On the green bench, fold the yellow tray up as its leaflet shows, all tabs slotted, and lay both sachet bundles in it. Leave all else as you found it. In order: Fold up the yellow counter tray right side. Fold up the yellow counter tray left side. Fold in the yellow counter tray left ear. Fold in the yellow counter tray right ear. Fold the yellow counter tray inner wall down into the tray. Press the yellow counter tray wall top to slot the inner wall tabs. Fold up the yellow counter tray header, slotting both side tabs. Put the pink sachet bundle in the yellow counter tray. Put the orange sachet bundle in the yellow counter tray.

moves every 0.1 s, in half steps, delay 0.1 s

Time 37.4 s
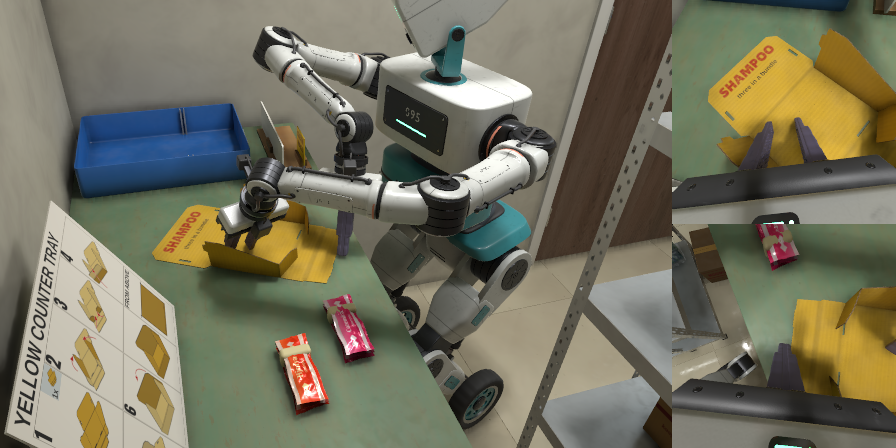C535 R510686486496595470402502521000e469604565 L455685486470587538579501561040e548627445

R487502501
hold
hold
R489498500
R489492500
R489486500
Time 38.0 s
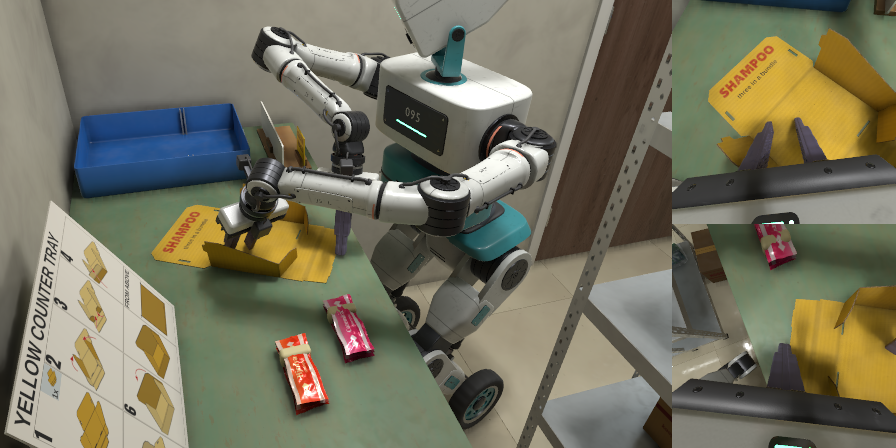C535 R509686487497595470402503520000e468604566 L454685486469587538579501562040e548627445

R486480500
R483476500
R482474501
R476472501
R472474503
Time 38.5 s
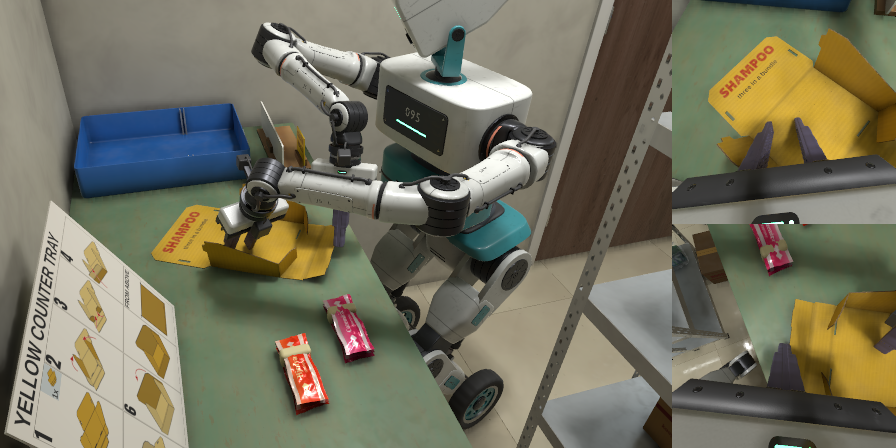C535 R507679487497595470402503521000e468602568 L454685486469587538579501562040e548627445

R470484504
R470496504
R477510503
R484518501
R487508501
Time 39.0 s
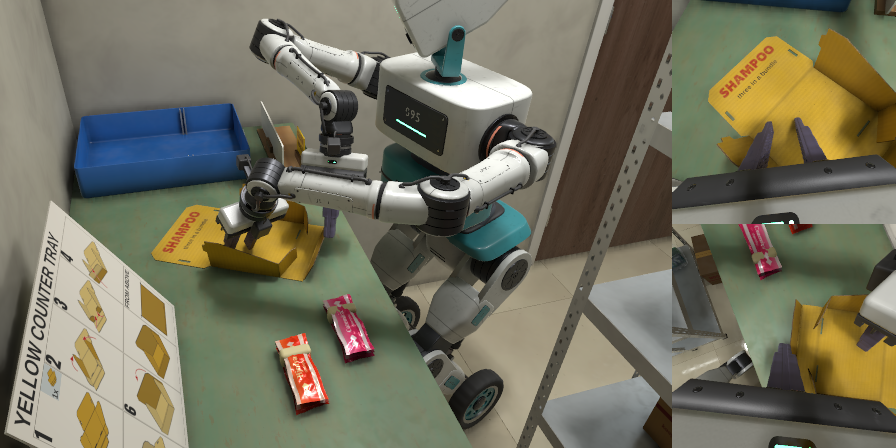C535 R502677488496595470402503521000e466602572 L454685486469587538579501562040e548627445

R486488503
R479474504
R470470504e497486523
R463472506
R462476507499500501518
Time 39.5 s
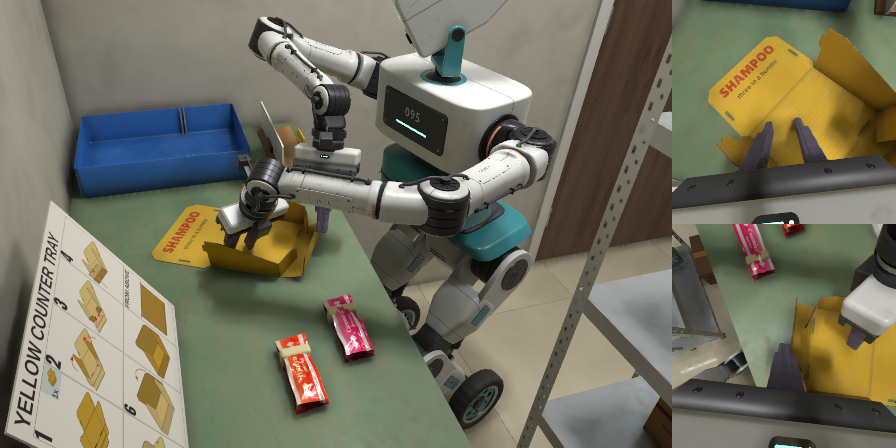C535 R497672489496595470402502521000e465600576 L454685486469587538579501562040e548627445

R467484504500500503500
R476490504501500504538
R480496503
R480502503499500501540
R477508503500500500528
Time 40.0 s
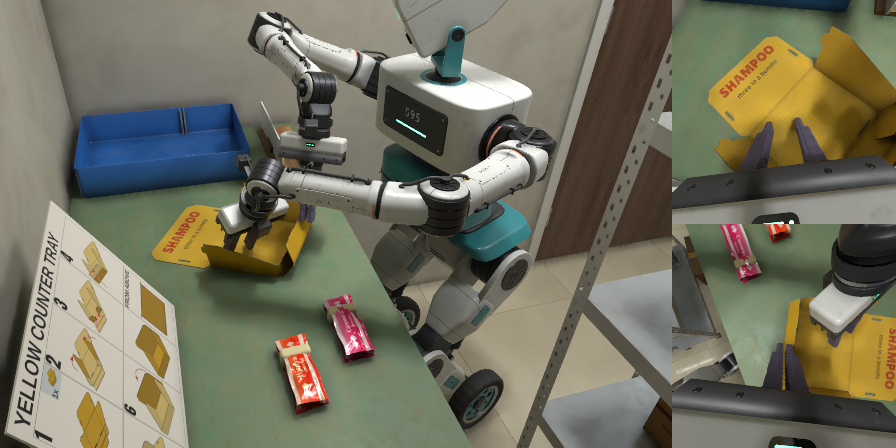C535 R490668490494595470402500521027e464600580 L454685486469587538579501562040e548627445

R476510504
hold
R494504500
hold
hold
R490512501
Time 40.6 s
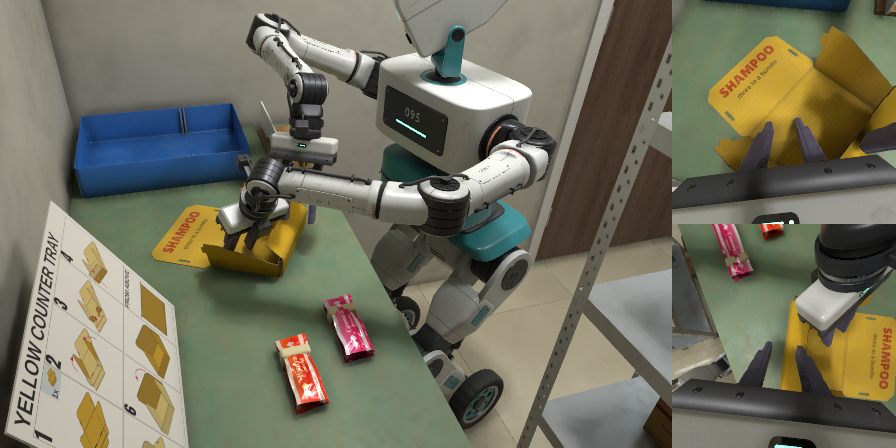C535 R486669491494595470402500521044e463602581 L454685486469587538579501562040e548627445

R483522503
R486528503
R493528501500500500496
R496524501
R497516500
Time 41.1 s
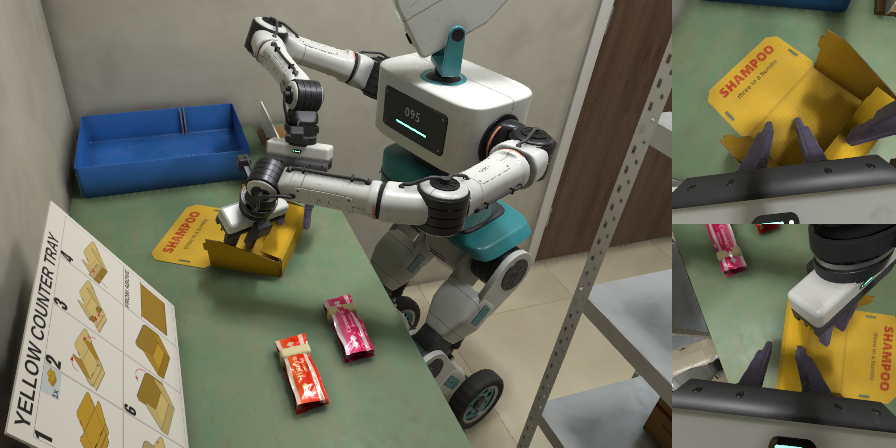C535 R484674492493595470402499521044e462604582 L454685486469587538579501562040e548627445

R500500500501500499510
R504488499e506486500
R508482497501500499504
R506484497
R501490499
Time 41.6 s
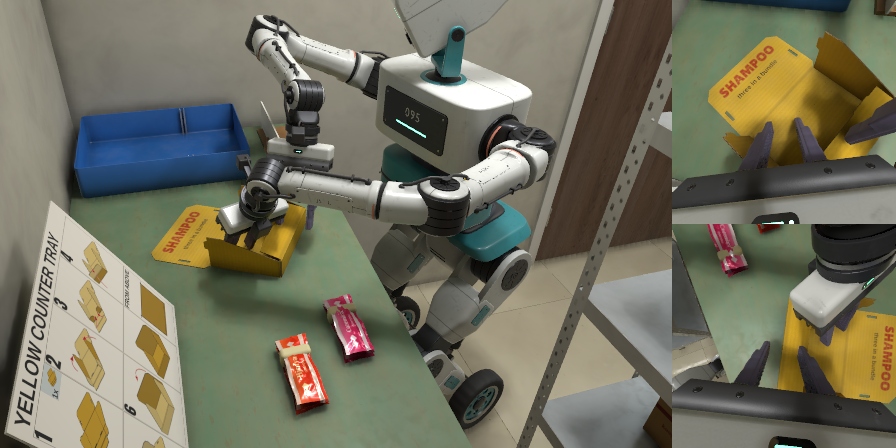C535 R485672492493595471402499521054e463602581 L454685486469587538579501562040e548627445

R499498499
R496510499
R494518500
R494522500499500499500
R496522499499500499496
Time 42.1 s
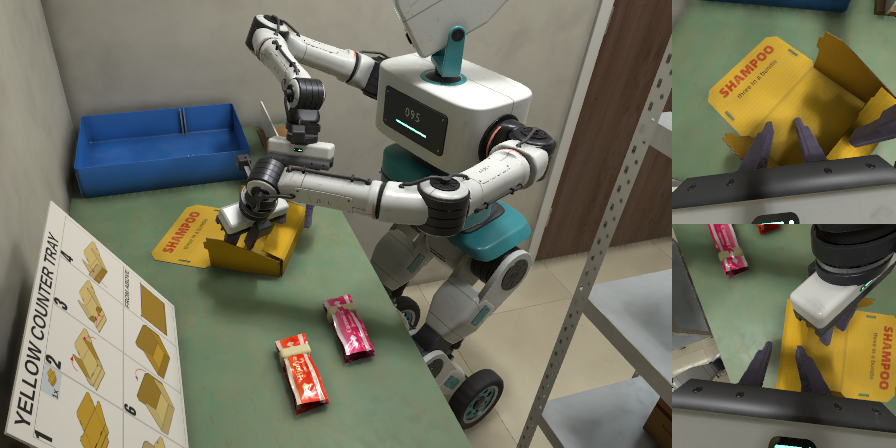C535 R484673492493595471402499521044e462603582 L454685486469587538579501562040e548627445

R497520500
R499516499
R499514499
hold
hold
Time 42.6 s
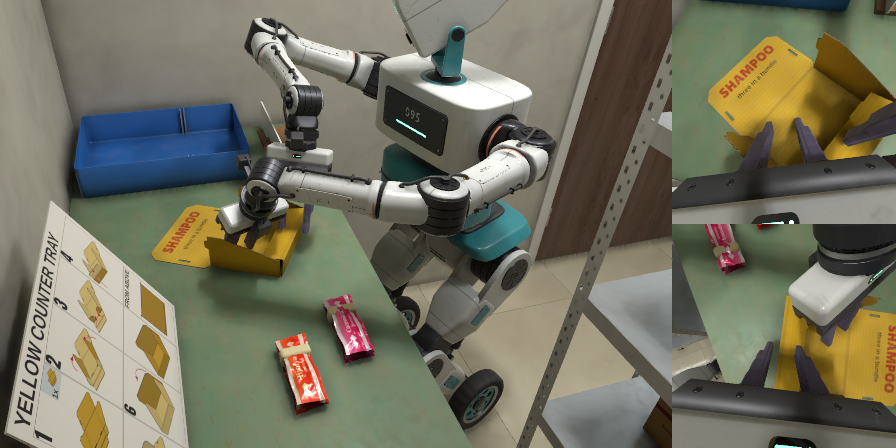C535 R484676492493595470402499521040e462605582 L454685486469587538579501562040e548627445

hold
hold
R494512500501500499490
R490518501501500499484
R490524501
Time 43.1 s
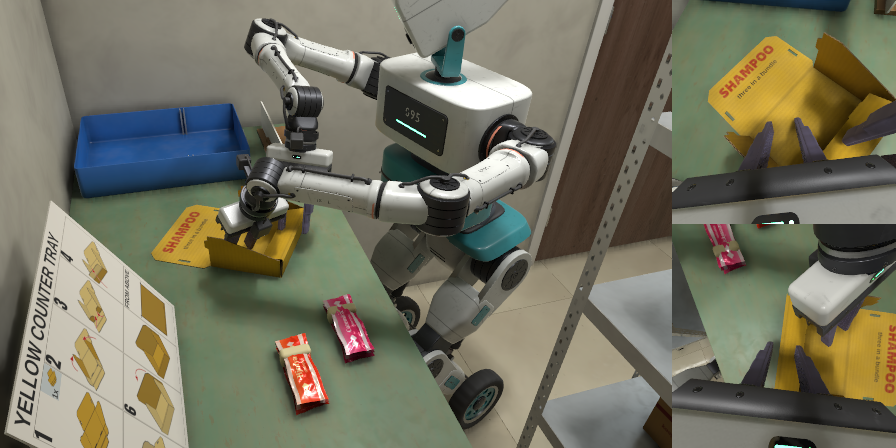C535 R483677492493595470402499521040e461605582 L454685486470588538579501562039e548627445

R494526500500500500479
R499524499
R500522500501500499496
R500520500
R497518500500502500494
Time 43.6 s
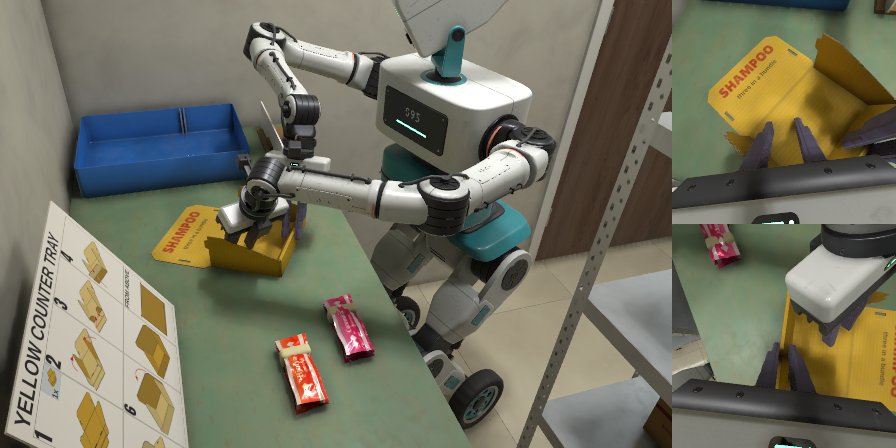C535 R483681492493595470402500520017e461608582 L454685486470588538579501562039e548627445

R500510500
R499506499501500499495
R500502500
R501500499501502499494
R501498499500502500495
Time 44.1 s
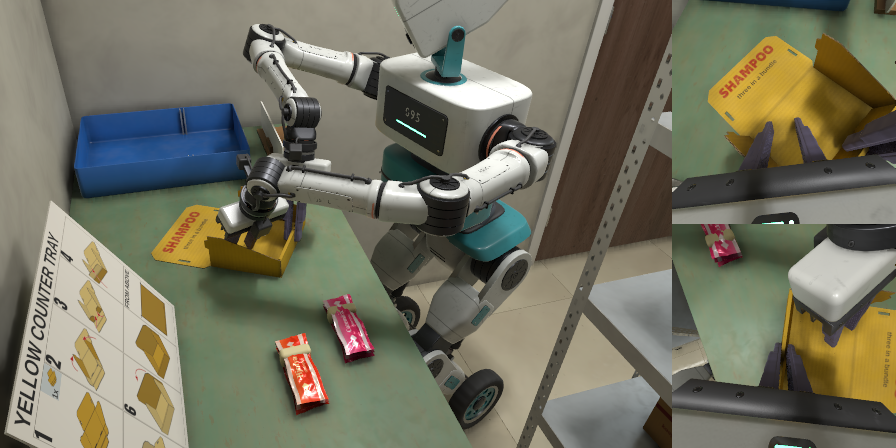C535 R483682492494595470402500520009e461608581 L454685486470588538579501562039e548627445

R499496499
R497492500
R497490500
R499490499500502500490
hold
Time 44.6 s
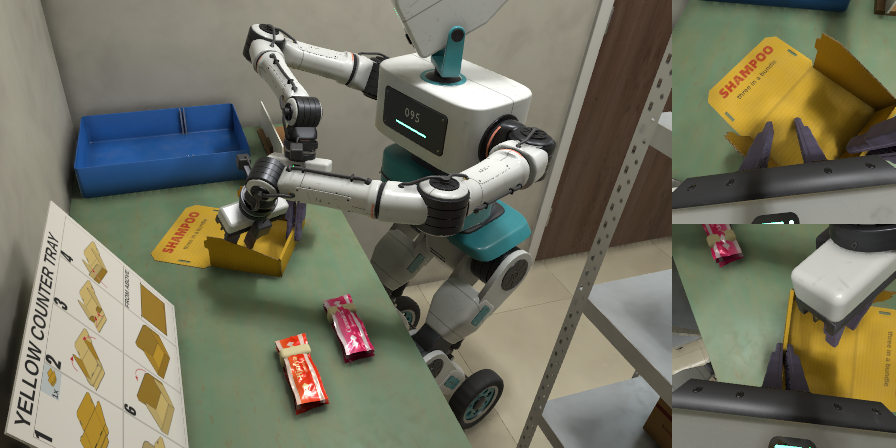C535 R484681492494595470402500520006e461608581 L454685486470588538579501562039e548627445

R499494499
hold
hold
hold
R497500500500502503508 L504508501499498499460
R497504500 L506490503499500499500
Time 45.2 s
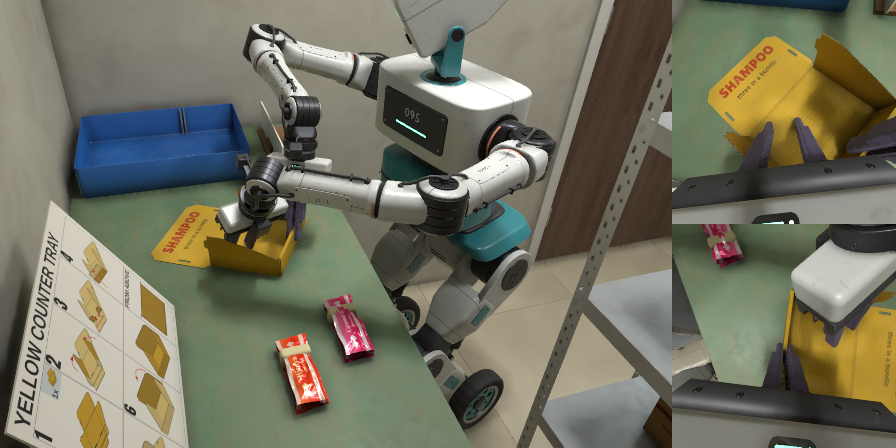C535 R484681492494595470402500521005e461608581 L455685486470588537579501562039e548627445

L528464500499506499500
L551440491500510500500
L566438484501512499500
L572452482501514499500e555476465
Re503494500 L579476474501514499500e562486460
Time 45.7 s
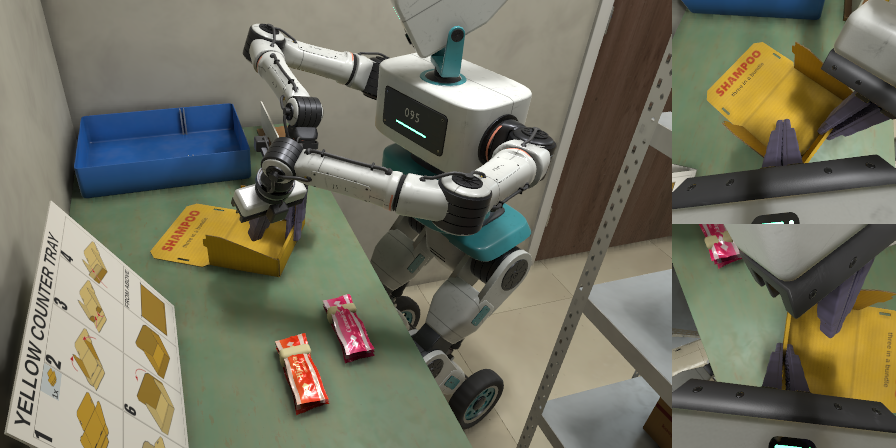C535 R483682492493595470402499521006e461607581 L468672483474588539584501554000e558621438

L578496470501512499500
R501506499 L549516479501508499500
R500510500 L518528493
R500512500 L501530501
R499516501 L499530501
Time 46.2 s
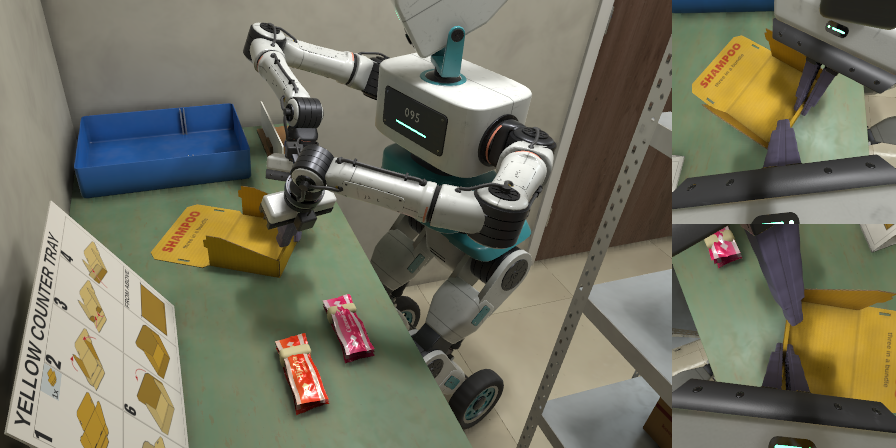C535 R484682492493595470402499521006e461607581 L479674479475588541587501550000e568623432

R499516501501500499500 L500536500
R500518500 L500542500
R501518501
hold
hold
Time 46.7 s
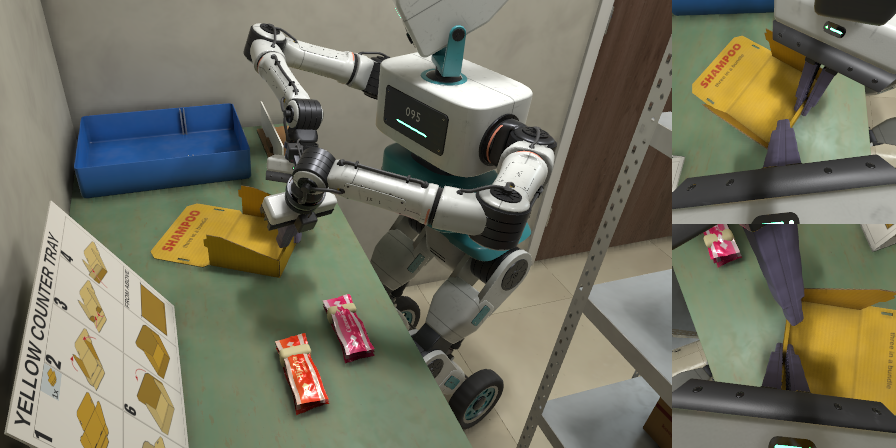C535 R484683492493595469402499521007e461608581 L479674479475587542587502549000e568624432

hold
hold
R499508501501498499490 L500506500
R499506501 L501474501e494480506
R499502501 L499452501e496468507
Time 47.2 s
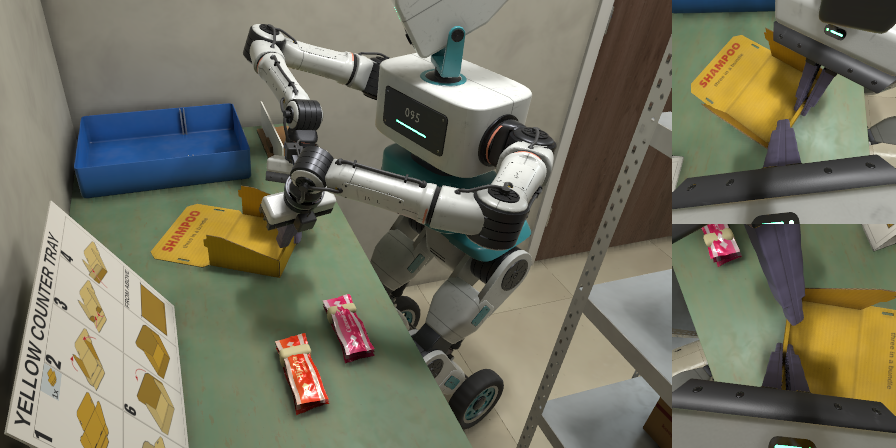C535 R484683492494595469402500521006e461608581 L479672479477588542587500549000e567622433

R499498501 L499444501
R499494501 L496450499
R500488500 L489454497503496500540
R501480501500488500500 L477464494506494500540
R503474503500474500500 L466474492507494499540
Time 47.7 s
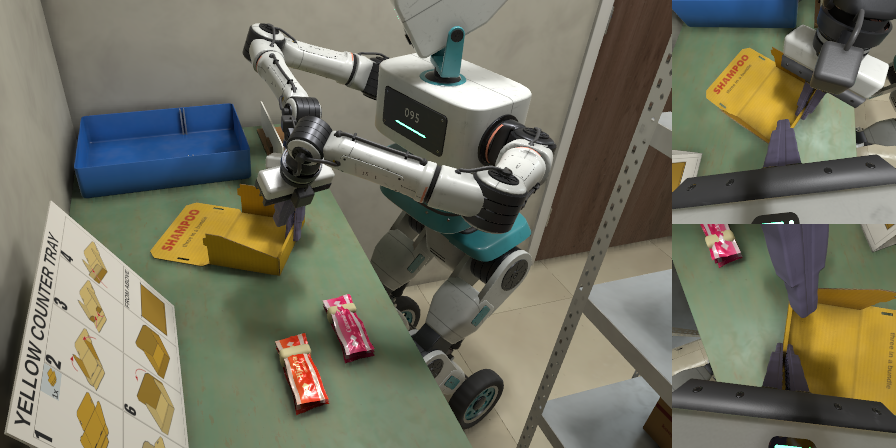C535 R484680492495595470401500517006e461607582 L476659479476587543586499551000e565616435

R503480511500470500500 L459486490507494499540
R503490523501470501500 L455494489507492499540
R506496528500468500500 L453496487507492499540
R506500528500468500500e492508531 L452498489507492499540
R504502530500470500500e494506528 L453502490506492500540
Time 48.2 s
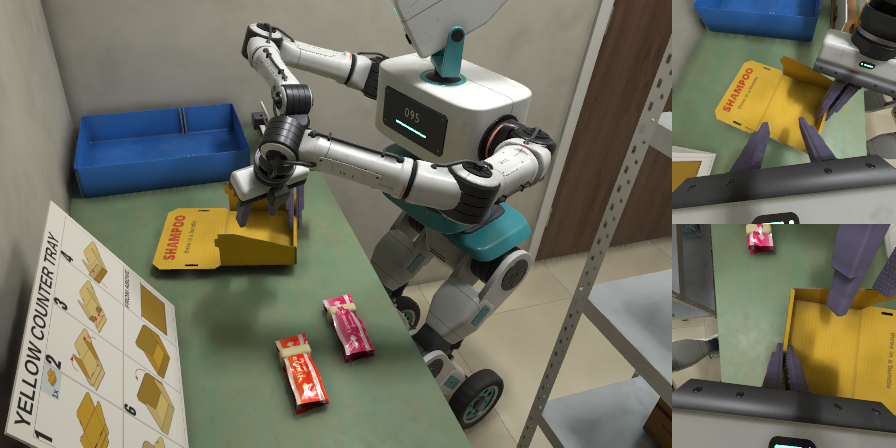C535 R485677498504595469401500487006e458609589 L464657475475584547582493557075e554617442

R504500530500470500500 L453502487506492500540
R506500531501470499500 L453502487507492501533
R504500530501470501500 L455508489506492500500
R506502528501470501500 L458518489506492500500
R504502530500470500500 L463526492507492499500
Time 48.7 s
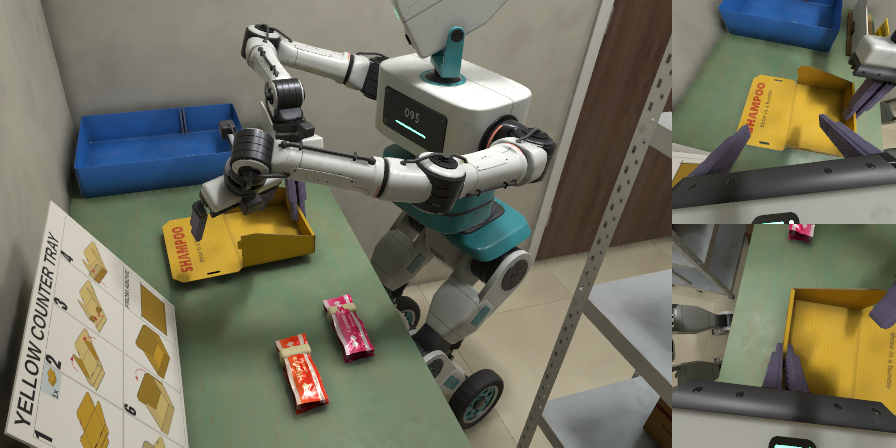C535 R486677506512595472409499459006e457612597 L452658472472581551578489562128e543619452

R504500530500470500500 L477538494507492499500
R504500530500470500500 L489544497506492500500e508522489
R504500530501470499500 L496546499506490500500
R504502530501472499500 L497550500506492500500
R501502518500482500500 L500570500506496500500
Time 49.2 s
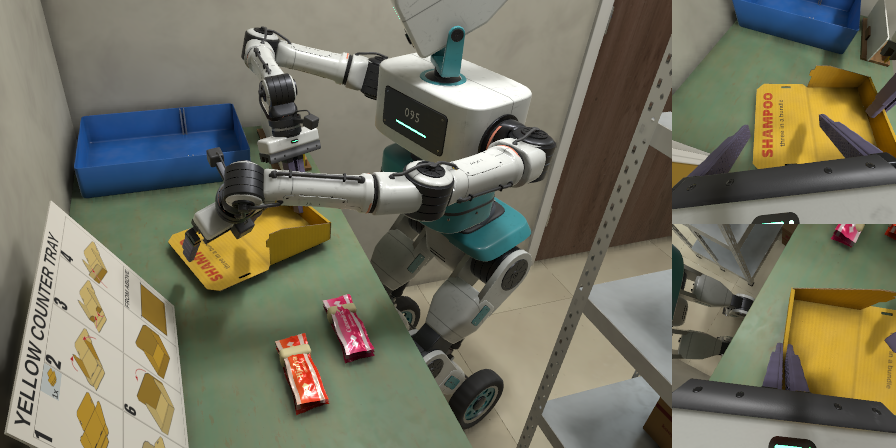C535 R487677514520595477424500435006e456616603 L448671472469578554573484567128e543626451

L500582500
L500556500
L500518500
hold
hold
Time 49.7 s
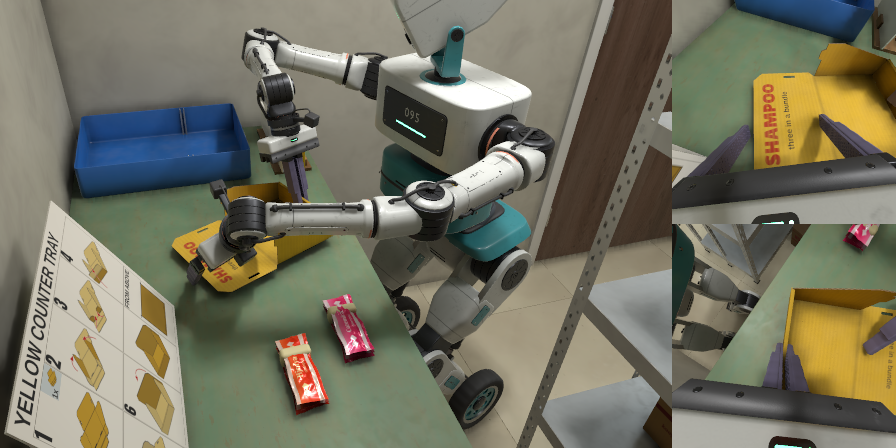C535 R487678515521595477426500433006e456616603 L448682472468577555573483567128e544633450

hold
hold
L501498501
R503500500
L501498501
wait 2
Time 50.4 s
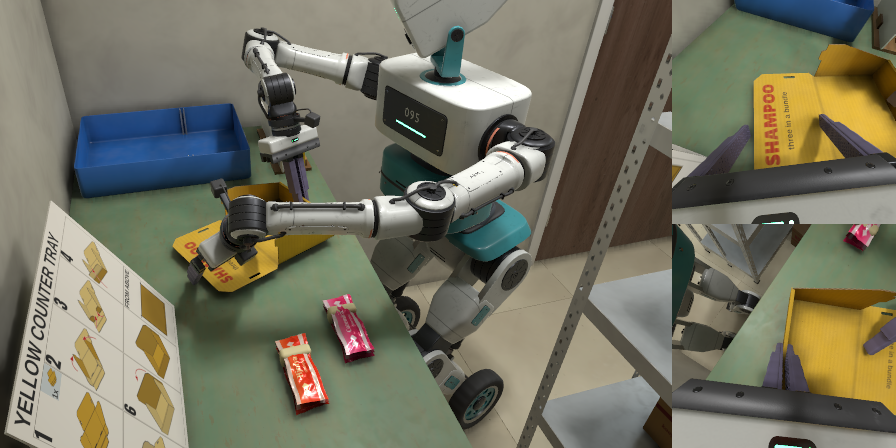C535 R488678515521595477426500433006e456616603 L449682472468578555573483567128e544633449

hold
L508500508
L517498517e524494473
L516492513499500501500
L506482506
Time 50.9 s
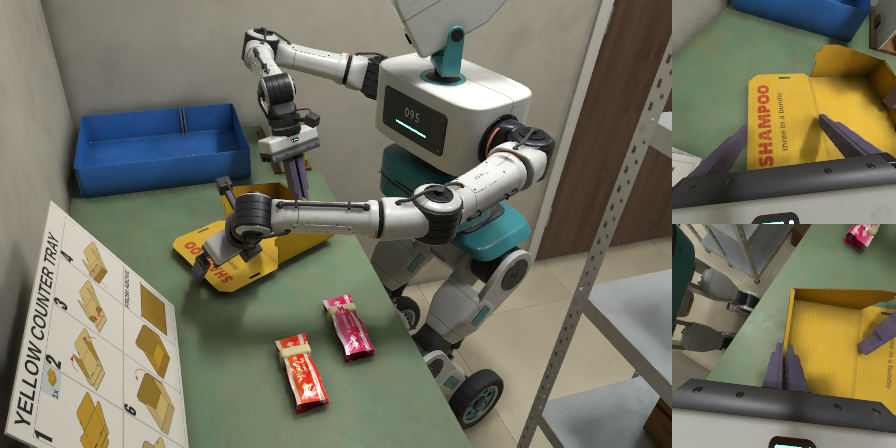C535 R488678515521595478426501432006e456616603 L451681474467578554572484567128e548631445

L503472506
R496498499 L504462507
R497498497499500501500 L510448510
R497500497 L516436516
R497504497 L524436524500502500500
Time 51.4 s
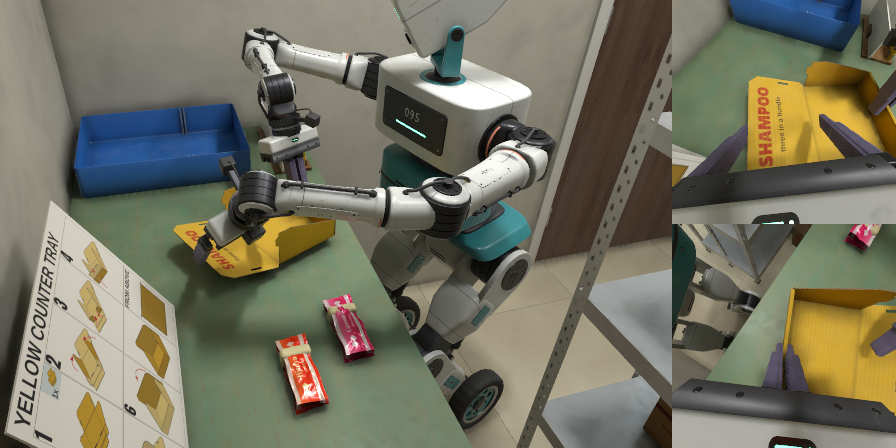C535 R488678515521595478426500432006e456616603 L453669476467578553572484567128e549626444

R499508499 L530446530499502501484e527466482
R499514499e501496501 L531464531497500503500
R499518499 L533482530496500504462
R499520499 L531500528496502504500
R499520499 L530514527497502506460
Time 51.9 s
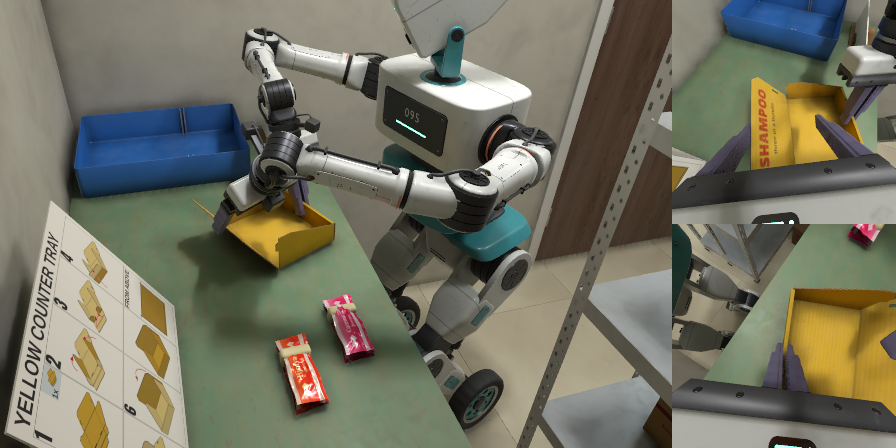C535 R488682515521595477426500432006e456617603 L461661484465579550573490567092e558620438

R500512500 L527518524497500506476
L525524523496500504482
L518512518496500504500
L517506514497502503500
L516502513
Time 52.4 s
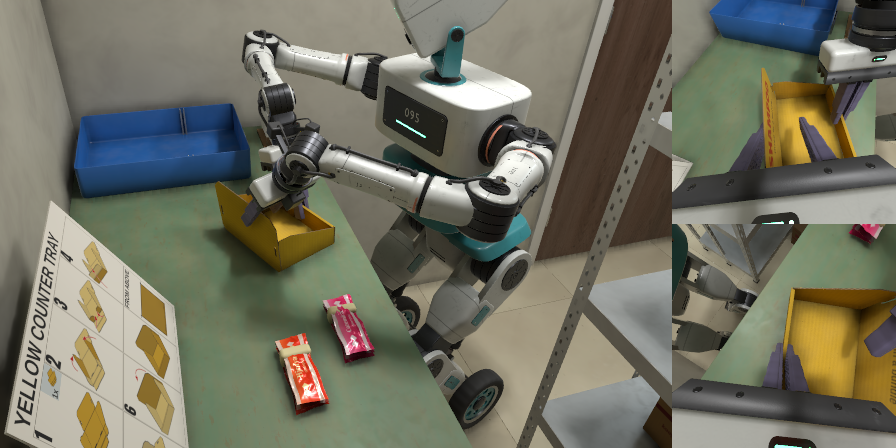C535 R488683515521595477426500432006e456618603 L467664489461579547574496568056e565621434

L514502511
L508500508500500500500
hold
hold
hold
L494478497
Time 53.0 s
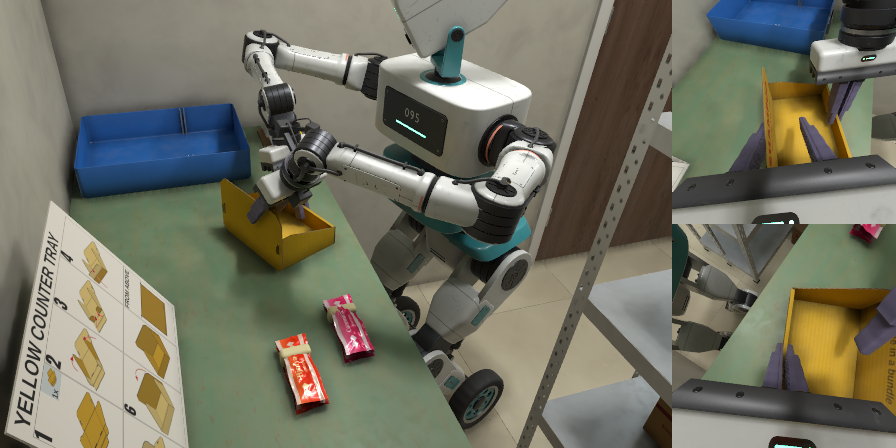C535 R488683515521595477426500432006e456618603 L469664491460579547574497568056e566621433

L487452490e490476510
L487426490e489460514
R497500497 L493418490500498500500
R490490484501500501500 L503448483500484497500
R482478467501496501500 L511490475500468497500
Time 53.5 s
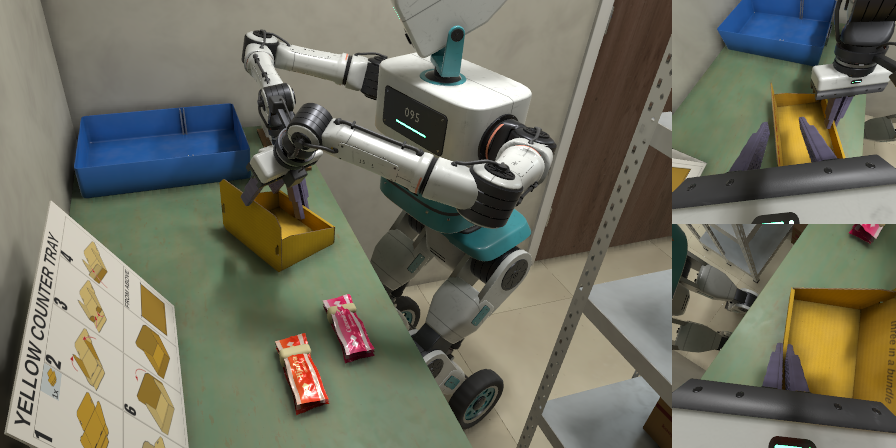C535 R487683514521595477426500432006e456617602 L467648488459579547572496569056e565613436

R473480451500494500500 L514510469501462499500
R466492443500494500500 L514512469501462499500
R463498441496494501500 L517514472501464496500e538482490
R465502442497494503500 L518512470501464496500
R465500442499494501500 L520512469500462497500
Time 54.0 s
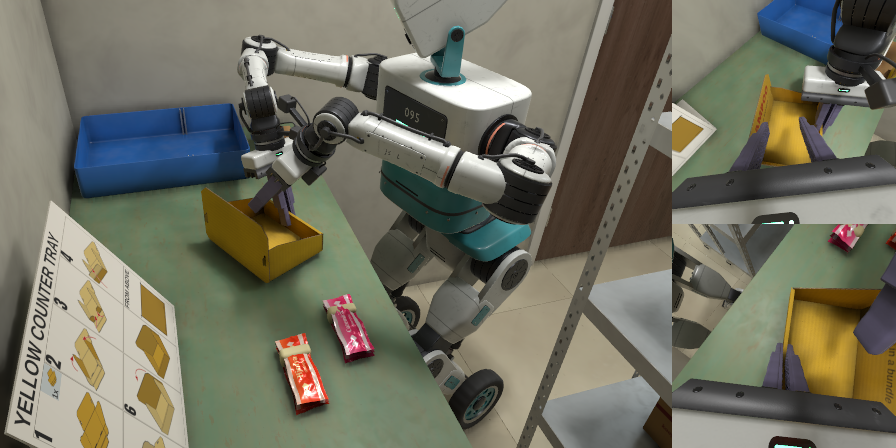C535 R479680501522595479431500428006e457618588 L471651480448580531544494590056e576609432

R466502441499492501500 L517512469500462497500
R470514448499494501500e513506448 L517512469500464497500
R476524459499496501520 L517512469501464496500
R486518477 L520512469501462496500
L520510469500462497500
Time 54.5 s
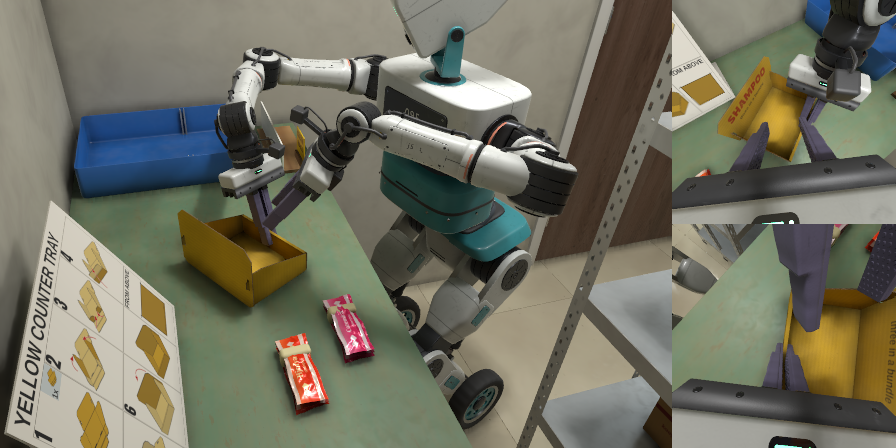C535 R471683487524595480435500424006e459621575 L476654471442581511509493599056e583605431

L520512469500462497500e513480504
R499494501 L520514469501462496500e508480506
R500456500 L521510470500464497500e506484506
R500414500 L521510470500464497500e504486504
R499394504 L521512470500462497500
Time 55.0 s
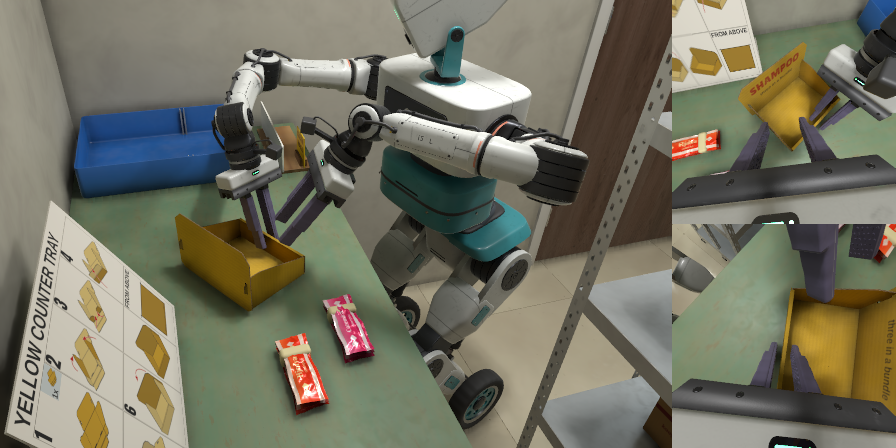C535 R471677487523595480435499424026e460616575 L482657463444582491473493596056e585601432

R497396514 L521514470501462496536
R487414541 L523512469501462496500
R477434571501500499540e493466558 L524510470500462497500
R470452589 L523512472500462497500
R468464598 L524512470500464497500
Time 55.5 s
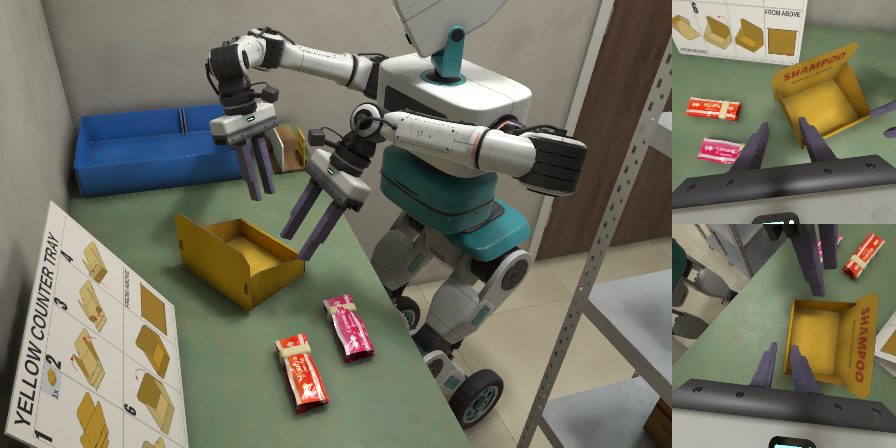C535 R467653498523595480434499424029e460607587 L488660455453584472440493580065e583599434

R466470599 L524512470500464497500e489488508
R469472593 L525512472500462497500e486486511
R482484558 L524510473501462496500
L525512472501462496500
L524514470500462497500
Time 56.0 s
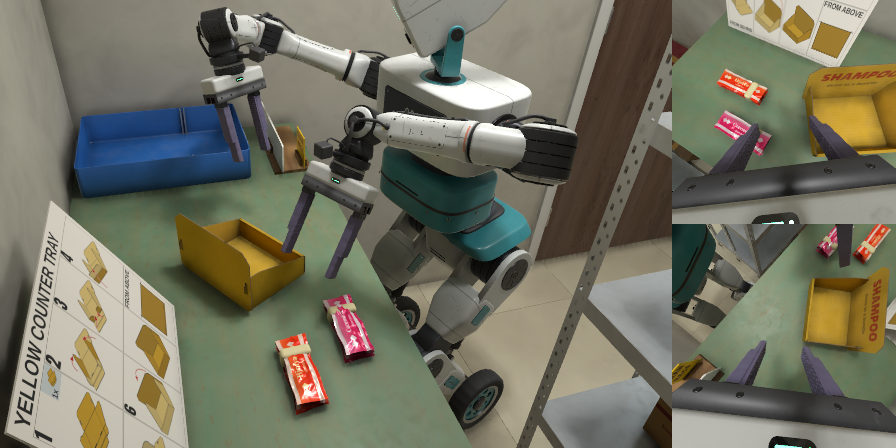C535 R460646520523595479435499424066e458607603 L495663447468585459416494554092e580596436

L524512473500464497500
R500500500 L524510473500464497500
R500500500 L527512473500462497500
L525512475500462497500e486496508
L525512475500462497500e486496508
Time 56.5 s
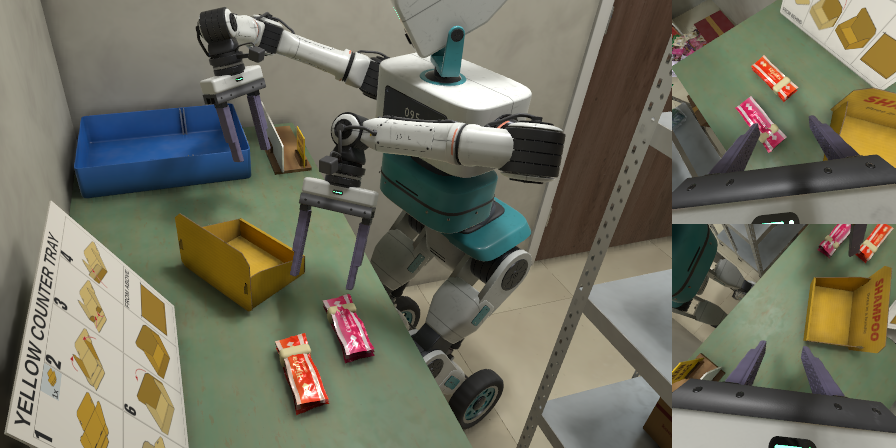C535 R460647519523595480435500424066e458607602 L502667439487586451402497520092e576596438

L525510475501464496500
L525512475501464496500
L527512476500462497500
L525512477500464497500
L524510476501470499500
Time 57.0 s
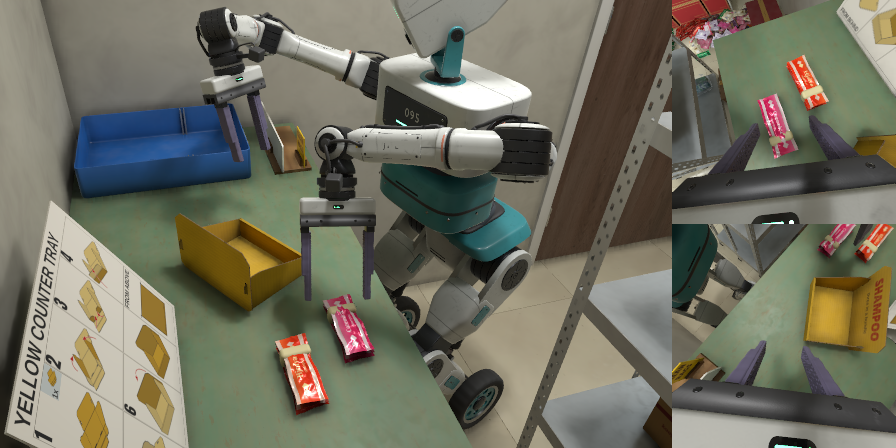C535 R460647519523595480435500424066e458607602 L509670432507587450401500484092e572598438

L523510477500476500500
L514508486499486499500
hold
hold
hold
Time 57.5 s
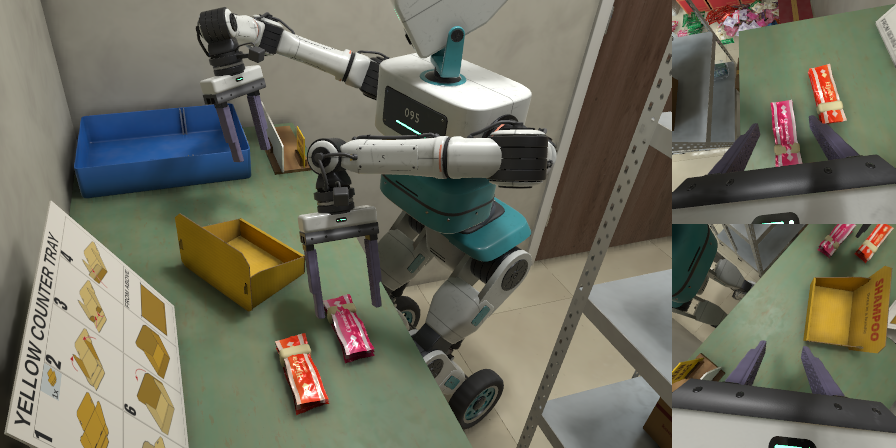C535 R460647519523595480435500424066e458607602 L512672428516586452405501470092e572599438

L501520501501502501494
L504542501500502503488e500510494
L503550500
L500544500500500500489
L500532500
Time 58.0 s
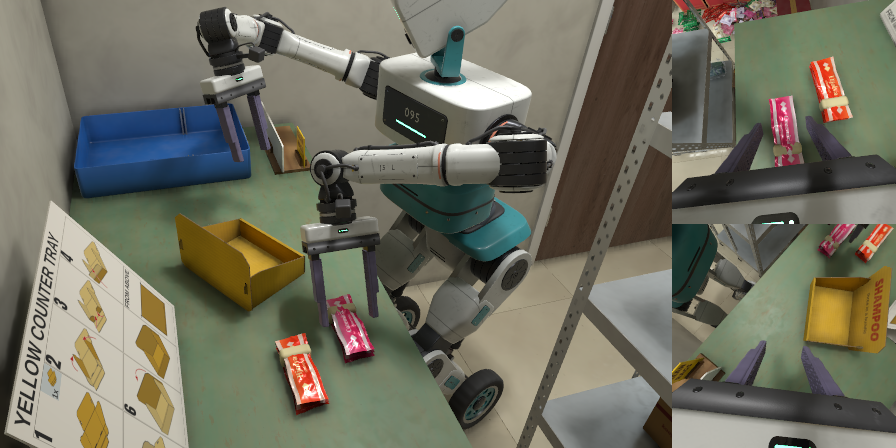C535 R460647519523595480435500424066e458607602 L513680428515586452404500471070e571603436

L500518500
L500508500
hold
hold
L500500500500500500472
hold
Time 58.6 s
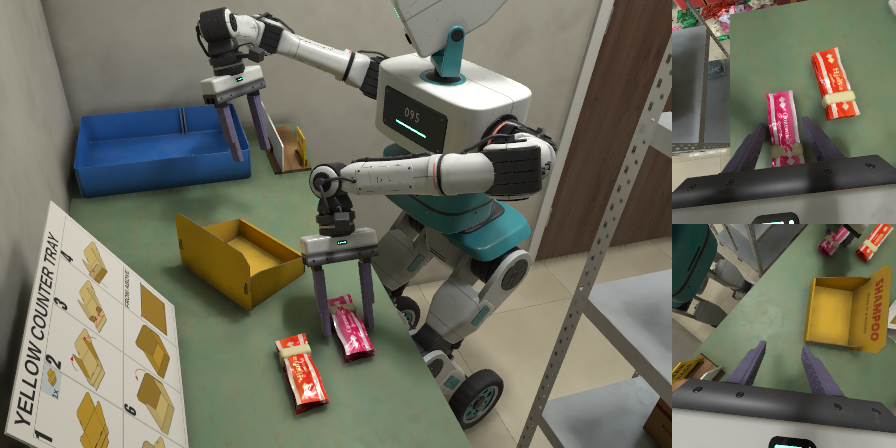C535 R460647519523595480435500424066e458607602 L513684428515587452404500470068e571604436

hold
hold
hold
hold
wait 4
L500466500
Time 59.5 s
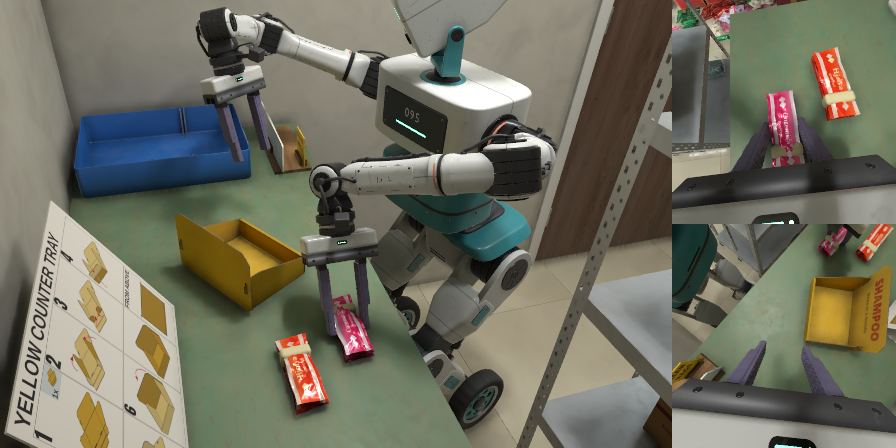C535 R460647519523595480435500424066e458607602 L513684428515587452404500470051e571604436

L499432501500502500500
L497416503500508500500
L492420506500518500500e518462513
L475432520500528500500
L458448534499534499500
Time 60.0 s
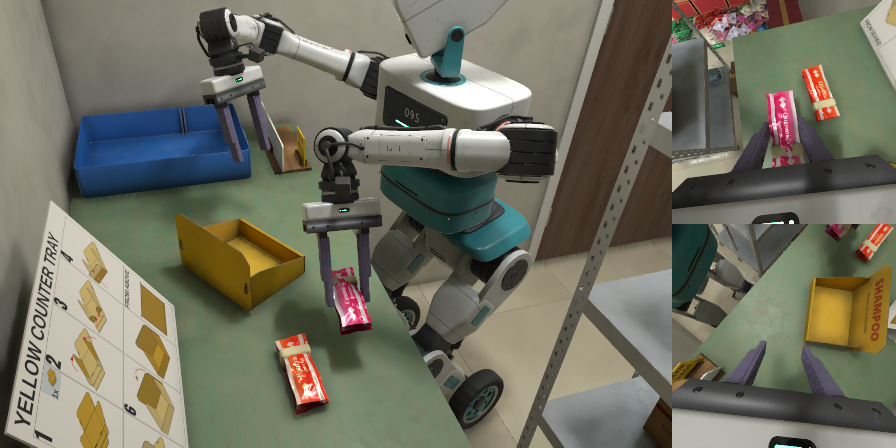C535 R460647519523595480435500424066e458608602 L510664430508587451401499484051e575595439

L445470544499536499500
L439488552500536500500
L436498555500538500500
L436500555500538500500e467494521
L436500555500538503500e469494523
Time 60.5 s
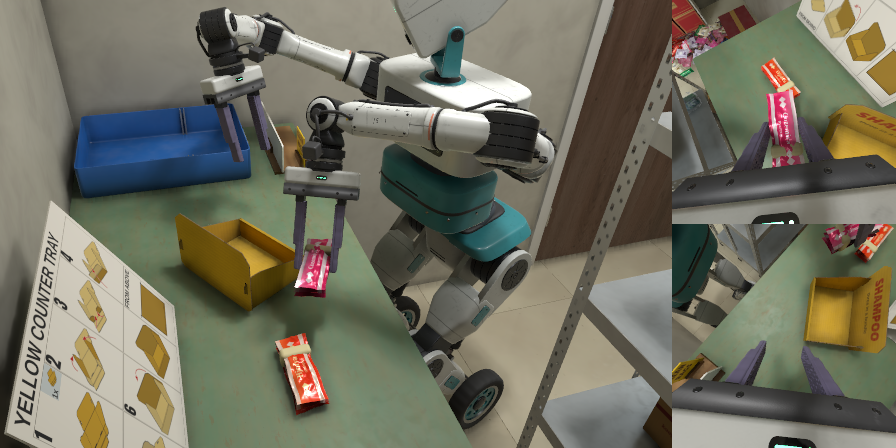C535 R460647519523595480435500424066e458607602 L494661444491587451402501519051e566593444

L435498557500538503500e469500520
L438500557500536500500e467504518
L438502557500536500500e467506518
L436504558501538501500e470508518
L439510555501536501500e472510517
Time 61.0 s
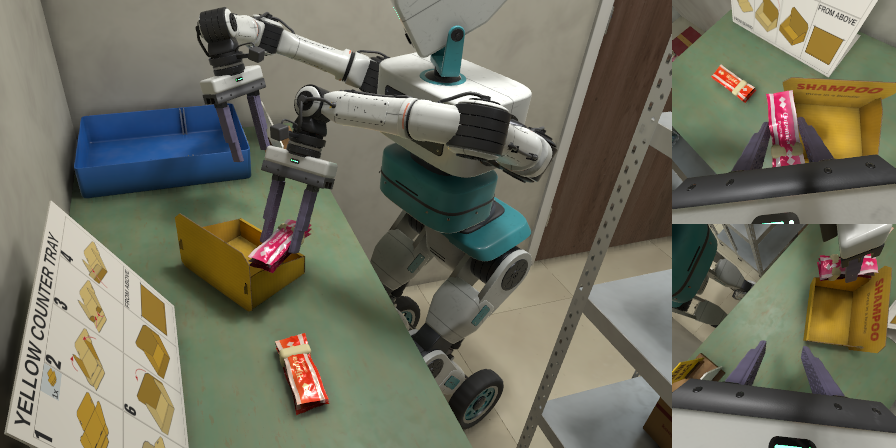C535 R460647519523595480435500424066e458607602 L476661460474587457415500552051e557594450

L455532542500530500500
L472548525500522500500
L489536511
L497512503
hold
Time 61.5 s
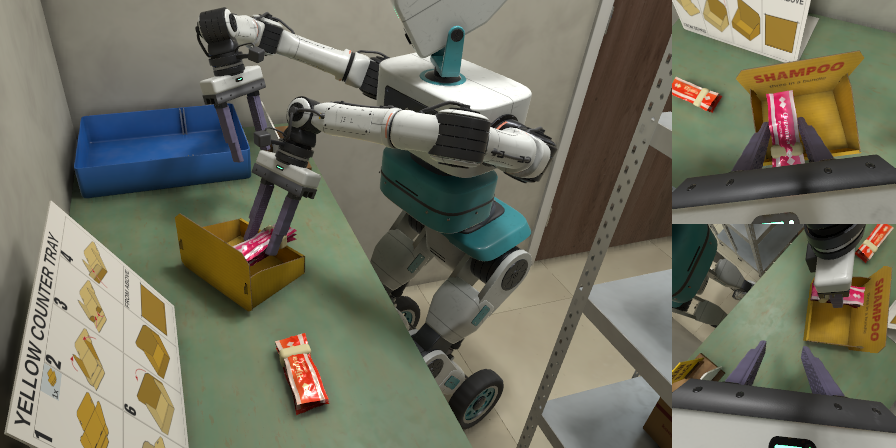C535 R460647519523595480435500424066e458607602 L469669467467587462424500565051e553599451

hold
hold
L490504484499500501500
L480510472
L486516480
L494518494
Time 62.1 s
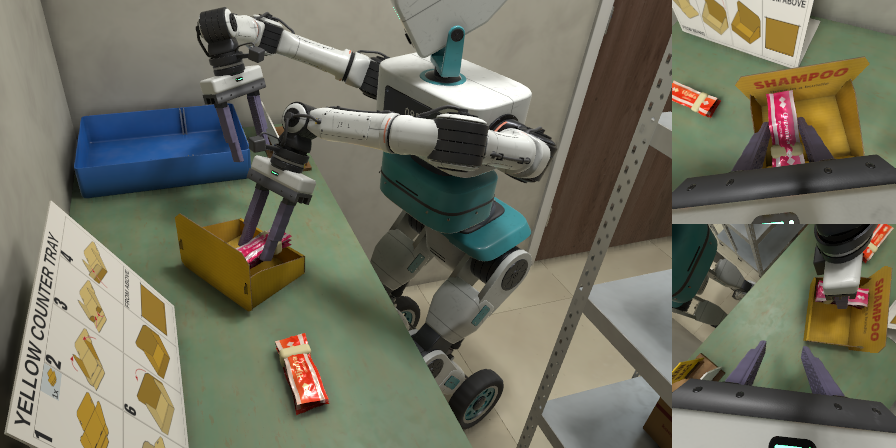C535 R460647519523595480435500424066e458607602 L466671463467586462424500565051e552601450

L500526500
L501536501
L501542501e494512500
L501540501
L501530501
